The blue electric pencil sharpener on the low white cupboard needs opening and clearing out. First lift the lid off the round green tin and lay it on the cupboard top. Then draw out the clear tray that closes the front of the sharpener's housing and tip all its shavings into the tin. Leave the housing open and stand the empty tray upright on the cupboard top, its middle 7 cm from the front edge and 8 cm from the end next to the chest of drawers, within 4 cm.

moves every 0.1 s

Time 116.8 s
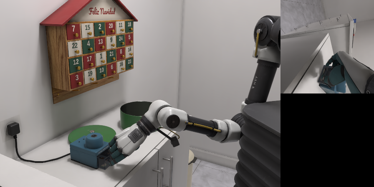C517 R481619438445577533449500414019t515523625i515571626m506543574r490541565l478539559e595596449

hold
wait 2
Rt500496501i500505501m500500504
Rt500486502i500516502m499505523
Rt500474501i504524501m498529544
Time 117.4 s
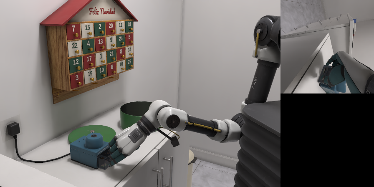C517 R481619438445577533449500414027t515518626i515578627m506543582r490540566l478539560e595596449

Rt500471498i506525498m498552544
Rt500479496i506519496m501556525
Ri505511497m502533506
Rm502517500
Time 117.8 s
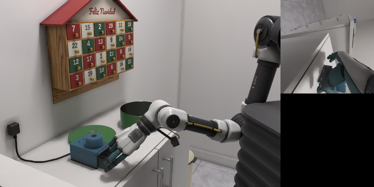C517 R481619438445577533449500414096t515490623i522604624m505600625r490540566l478539560e595596449

Rm501506500
Rt500507501i501494501m500494500
R494499503t500510501i500491501m500489500
R486500508t500509501i500492501m500495500
